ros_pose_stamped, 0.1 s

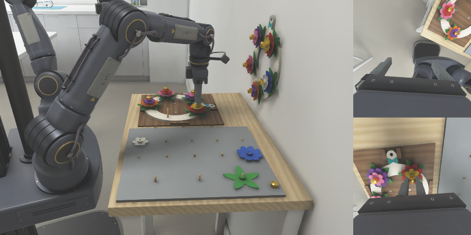R 537 -52 73, 0 0 -100, -31 -95 0, 17. L 299 278 251, 0 0 -100, 0 -100 0, 110. Base. Camera 127 -875 473, 33 82 -47, 93 -37 1
right_pose: {position: {x: 0.5371, y: -0.0516, z: 0.0729}, orientation: {x: -0.987, y: 0.158, z: 0.000, w: 0.000}}
right_gripper: {position: 0.0169}
left_pose: {position: {x: 0.2990, y: 0.2784, z: 0.2515}, orientation: {x: 1.000, y: 0.000, z: -0.001, w: 0.000}}
left_gripper: {position: 0.1100}
base: {forward: 0.0000, left: 0.0000, turn_left: 0.000}

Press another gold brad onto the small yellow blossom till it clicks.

right_pose: {position: {x: 0.5381, y: -0.0520, z: 0.0671}, orientation: {x: -0.987, y: 0.158, z: 0.000, w: 0.000}}
right_gripper: {position: 0.0000}
left_pose: {position: {x: 0.2992, y: 0.2785, z: 0.2514}, orientation: {x: 1.000, y: 0.000, z: -0.001, w: 0.000}}
